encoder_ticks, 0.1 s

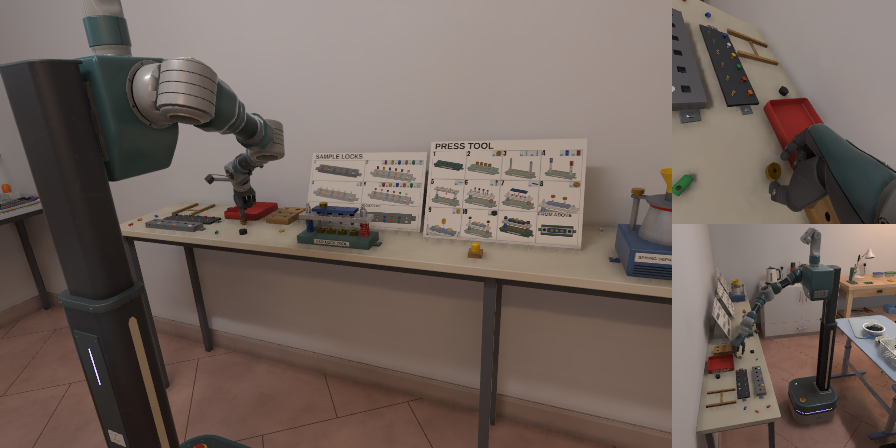R joints 68 -6 -100 48 -126 38 -143, 622 208 33, 0 -1 -100, 81 59 0, 21, tips 15 21 124, 15 71 126, 6 44 74, -10 40 66, -22 39 60. Torso joints 773. Base. Camera -548 -750 457, 85 42 -31, 42 -91 -8
2816,1980,916,2600,615,2479,417,21,15,21,124,15,71,126,6,44,74,-10,40,66,-22,39,60,773,0,0,2048

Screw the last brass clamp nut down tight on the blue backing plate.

2796,1969,924,2580,582,2479,441,15,15,24,124,15,65,126,6,44,74,-10,41,66,-22,39,60,773,0,0,2048
